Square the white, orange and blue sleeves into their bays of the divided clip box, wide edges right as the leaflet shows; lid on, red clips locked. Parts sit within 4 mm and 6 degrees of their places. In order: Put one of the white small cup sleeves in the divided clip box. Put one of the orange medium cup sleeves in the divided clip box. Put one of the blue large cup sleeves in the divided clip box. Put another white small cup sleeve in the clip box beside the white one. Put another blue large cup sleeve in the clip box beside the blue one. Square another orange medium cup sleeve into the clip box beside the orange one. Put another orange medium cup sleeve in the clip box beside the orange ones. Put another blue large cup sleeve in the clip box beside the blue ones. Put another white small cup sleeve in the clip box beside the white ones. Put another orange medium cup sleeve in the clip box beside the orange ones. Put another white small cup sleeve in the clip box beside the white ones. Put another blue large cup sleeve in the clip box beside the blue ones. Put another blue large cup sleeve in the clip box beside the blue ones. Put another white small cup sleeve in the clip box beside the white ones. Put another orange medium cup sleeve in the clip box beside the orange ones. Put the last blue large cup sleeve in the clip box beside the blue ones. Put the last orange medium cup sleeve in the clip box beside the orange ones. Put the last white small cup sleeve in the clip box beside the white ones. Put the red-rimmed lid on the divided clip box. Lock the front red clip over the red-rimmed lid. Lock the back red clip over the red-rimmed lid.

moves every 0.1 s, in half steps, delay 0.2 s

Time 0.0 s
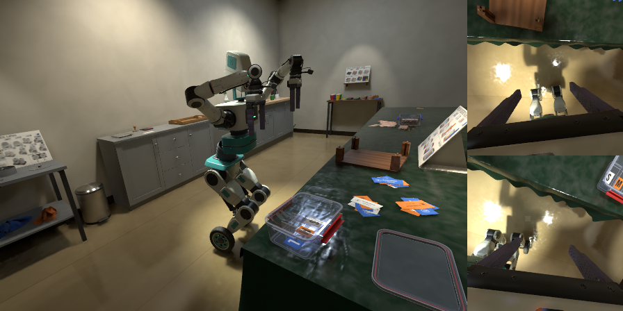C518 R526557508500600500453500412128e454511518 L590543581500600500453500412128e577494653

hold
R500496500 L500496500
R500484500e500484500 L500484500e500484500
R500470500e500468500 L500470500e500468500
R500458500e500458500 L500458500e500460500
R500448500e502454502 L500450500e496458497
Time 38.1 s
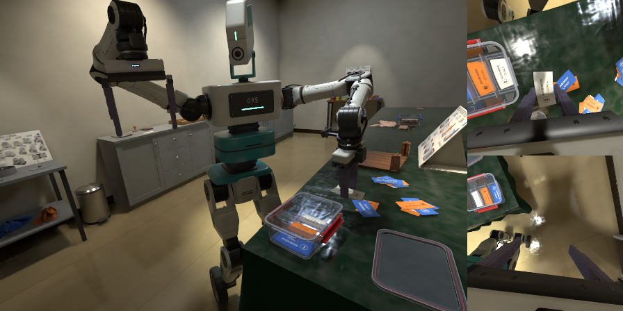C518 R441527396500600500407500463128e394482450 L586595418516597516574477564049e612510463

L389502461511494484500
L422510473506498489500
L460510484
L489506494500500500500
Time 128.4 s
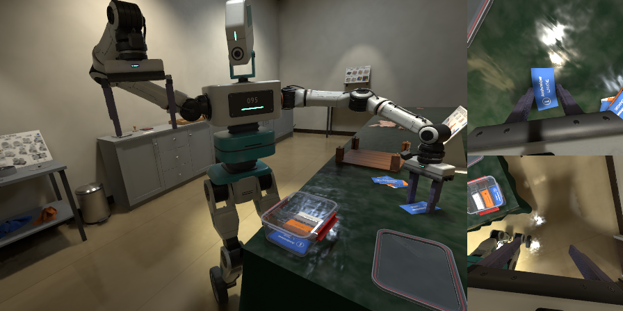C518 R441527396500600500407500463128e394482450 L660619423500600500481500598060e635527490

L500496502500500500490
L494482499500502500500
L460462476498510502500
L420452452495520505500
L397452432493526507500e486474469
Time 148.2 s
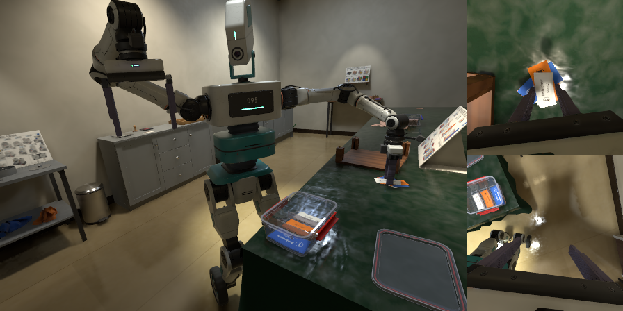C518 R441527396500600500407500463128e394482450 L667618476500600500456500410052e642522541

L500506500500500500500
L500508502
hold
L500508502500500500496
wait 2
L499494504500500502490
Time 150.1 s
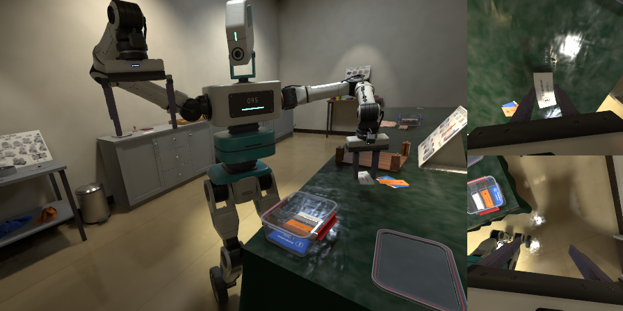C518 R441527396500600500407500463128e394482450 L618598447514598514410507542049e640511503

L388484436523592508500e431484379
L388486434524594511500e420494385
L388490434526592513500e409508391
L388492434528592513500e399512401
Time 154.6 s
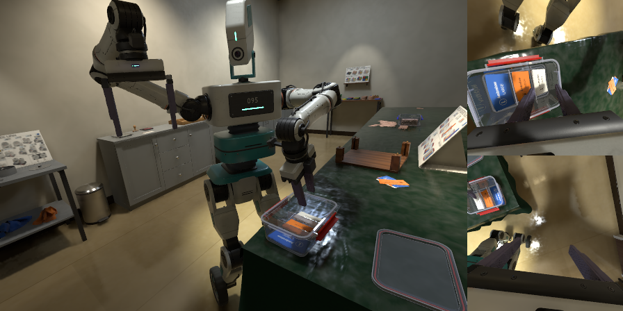C518 R441527395500600500407500463128e394482450 L554592411528592529564460566053e581517449

L412538408462500538500e494514497
L427530423467500532500
L456516455480500521500
L485506481490500508500
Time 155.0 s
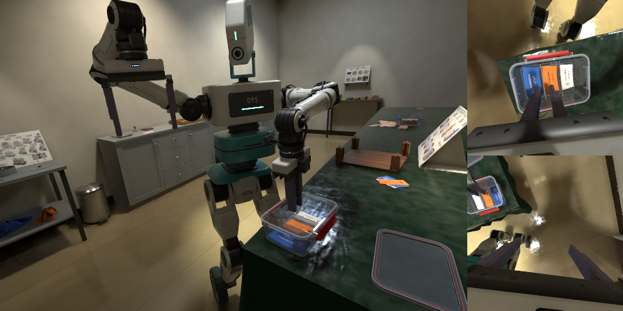C518 R441527396500600500407500463128e394482450 L537595393504600504570494571014e581518449

L497502495
L498502500
hold
hold
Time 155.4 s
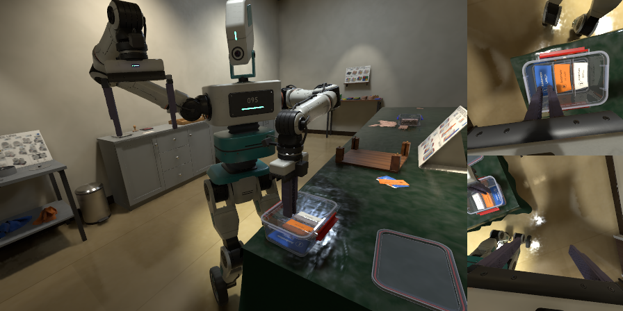C518 R441527396500600500407500463128e394482450 L535595390500600500570500572014e581519449

L498544500
L496586499
L498594500
L500574498
L500548500
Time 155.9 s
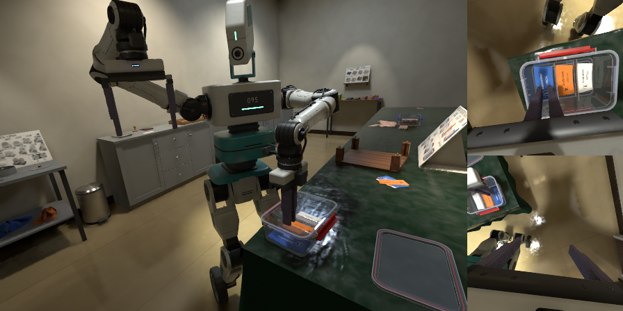C518 R441527396500600500407500463128e394482450 L534605390500600500570500572014e580524448

L500524500
L500510498
L500504500
hold
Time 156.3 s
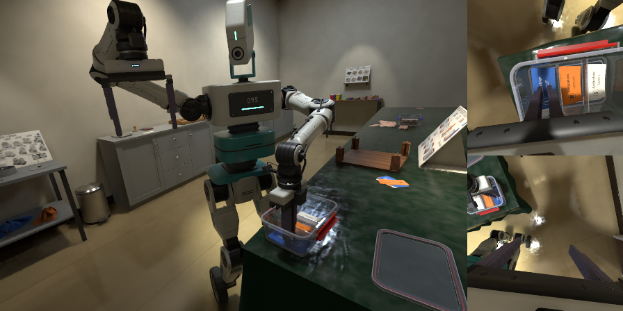C518 R441527396500600500407500463128e394482450 L535616390500600500570500572014e578531449

hold
hold
L502500502
hold
L502500500
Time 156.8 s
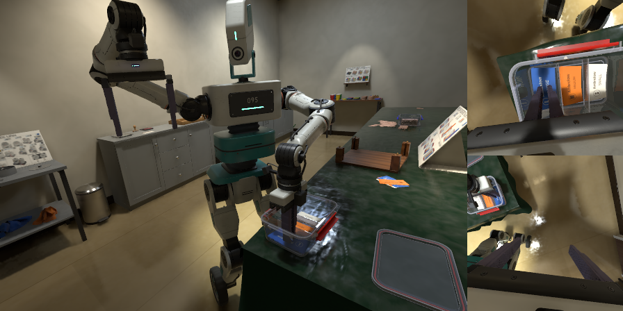C518 R441527396500600500407500463128e394482450 L535617390500600500570500572014e578531449

hold
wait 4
L502500502
hold
L502500502
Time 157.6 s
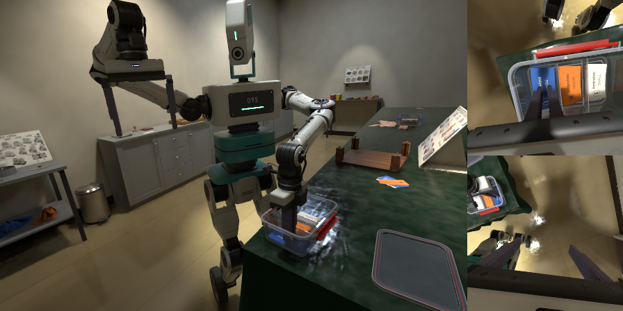C518 R441527396500600500407500463128e394482450 L535617391500600500570500572014e579531449

L502500502
hold
hold
hold
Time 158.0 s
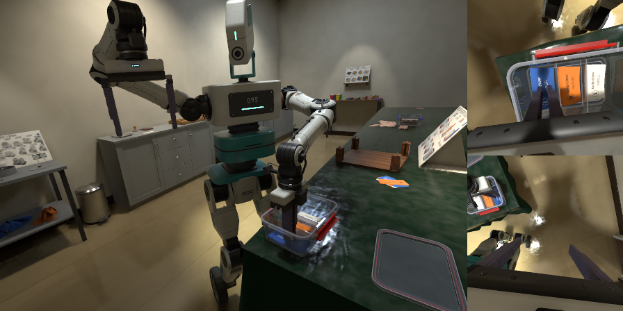C518 R441527396500600500407500463128e394482450 L535617391500600500570500572014e580531449

L500494500e498490498
L500482500
L500448500
L502418500
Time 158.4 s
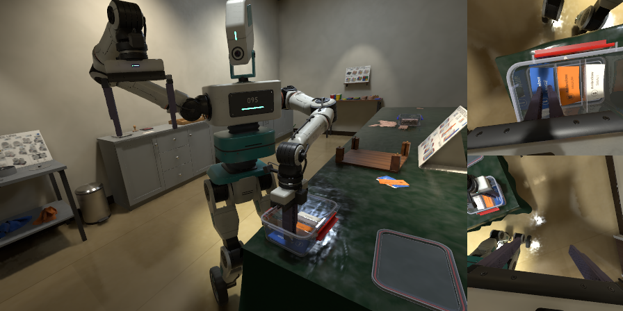C518 R441527396500600500407500463128e394482450 L535615391500600500570500571014e580529449

L500406500
L505414505502500500540e512450502
L540444524502496500540e550458514
L580476548500492500540e596476530
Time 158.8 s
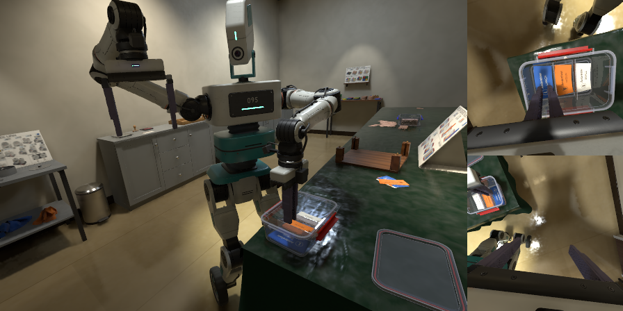C518 R441527396500600500407500463128e394482450 L535598391500600500570500572014e582522449

L608496563500490500539e619482549
L617502571502490500500
L620506576502488500500
L622510576502488500500
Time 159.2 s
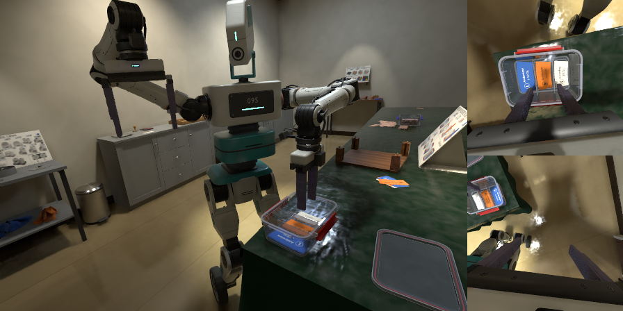C518 R442527396500600500407500463128e394482450 L554593402500600499566501575063e600515455

L622512574502488500500e593498589
L620514574502490498500e582496595
L620514574502490498500e572502601
L620514576504488501500e563506608
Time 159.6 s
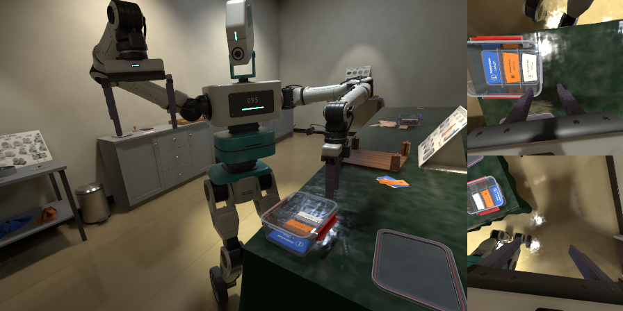C518 R441527396500600500407500463128e394482450 L583595420500600499558501581063e629514479

L620514574502488500500
L620516574502488498500
L620518574502488498500
L618518573502490498500e520512599
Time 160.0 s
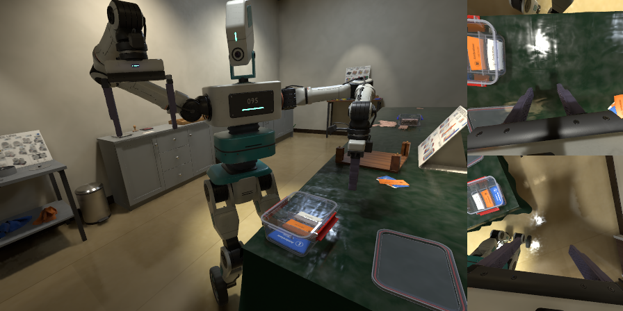C518 R441527396500600500407500463128e394482450 L606598434499600499552501586063e639516498

L618518573502490498500e512508598
L619518571500488498500e504508586
L619520571500488498500
L619520571500488500500
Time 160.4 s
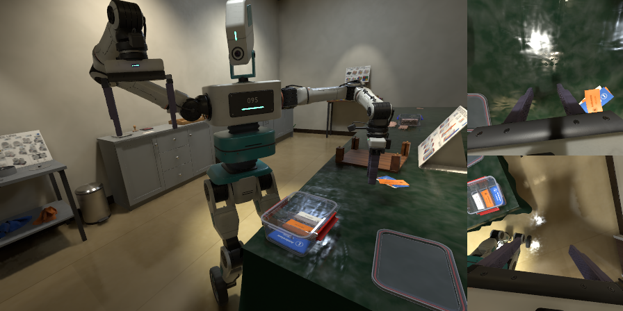C518 R441527396500600500407500463128e394482450 L633602451499600500544500590063e644519521

L619522571500488500500
L613522568500490498500
L591520556502492498500
L566514539500494498500
